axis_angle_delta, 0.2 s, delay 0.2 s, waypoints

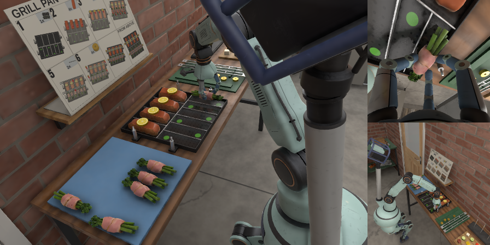R 352 -405 52, -3 -8 -100, -9 -99 8, 40, tips 0 -33 147, 22 13 148, -22 13 148. Base. Camera 24 550 692, 34 -71 -62, -93 -36 -10

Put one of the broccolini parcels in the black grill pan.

position: 0.0 0.1 -1.8; rotation: 0.12 0.95 0.29 0.1; gripper: 2.6; thumb: 0.0 0.5 -0.1; index: -0.3 -0.4 -0.1; middle: 0.2 -0.3 -0.1
base: 0.0 0.0 0.0
